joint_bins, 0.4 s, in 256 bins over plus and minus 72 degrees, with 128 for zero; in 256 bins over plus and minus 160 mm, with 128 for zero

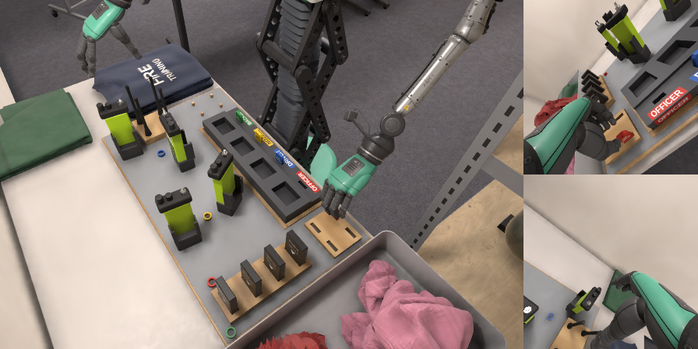R joints 79 16 -91 78 -135 69 -108, 572 21 286, 0 0 -100, 100 0 0, 96, tips 15 -12 123, 21 106 124, 4 106 125, -13 107 122, -28 104 102. L joints -59 71 13 93 4 -3 59, 287 542 79, 9 14 -99, -99 5 -8, 24, tips 14 -27 125, 22 -66 125, 4 -66 125, -13 -66 121, -28 -68 109. Torso joints 454. Base. Camera 698 825 786, -35 -51 -79, -82 57 0

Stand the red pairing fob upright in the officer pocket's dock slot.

128 128 128 128 128 128 128 255 128 128 128 128 128 128 128 128 128 128 128 128 128 128 128 146 126 110 120 127 131 126 33 129 123 128 127 132 128 128 132 128 128 131 128 128 133 128 128 128 128 128
